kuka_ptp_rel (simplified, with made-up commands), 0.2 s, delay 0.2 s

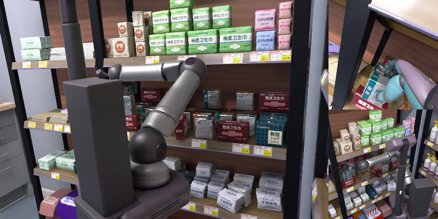R joints -11 56 95 99 -115 71 98, 340 531 1074, 19 41 -89, 82 44 37, 65, tips 15 7 124, 21 86 125, 4 87 125, -12 88 122, -27 89 109. Torso joints 607. Base. Camera -391 -607 1330, 64 73 -25, 74 -67 -7

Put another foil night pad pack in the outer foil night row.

PTP_REL {A1 0.00, A2 0.14, A3 -0.28, A4 0.25, A5 -0.31, A6 -0.11, A7 0.36}
GRIP(59.4)
SET_thumb({thumb_x 0.0, thumb_y -3.1, thumb_z 0.0})
SET_index({index_x 0.0, index_y 1.0, index_z 0.0})
SET_middle({middle_x 0.0, middle_y -1.4, middle_z 0.0})
SET_little({little_x 0.1, little_y -1.0, little_z 0.3})
